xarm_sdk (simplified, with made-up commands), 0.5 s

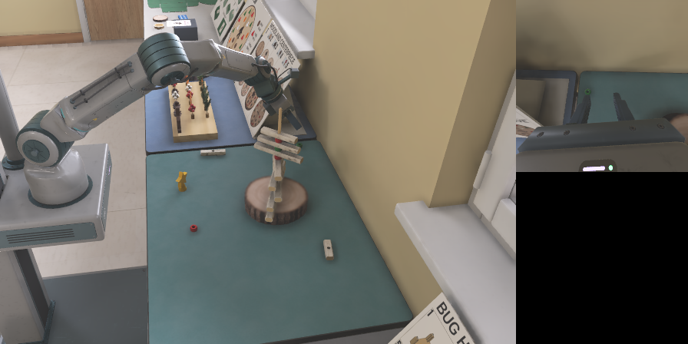R 742 165 135, 57 6 -82, 13 -99 1, 42. Camera 384 -1112 910, 15 79 -59, 98 -18 2
arm.set_servo_cartesian([742.3, 164.9, 135.0, 179.2, -35.0, 7.8])
arm.set_gripper_position(324)

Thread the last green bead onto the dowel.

arm.set_servo_cartesian([775.6, 210.6, 55.9, 179.2, -33.2, 17.5])
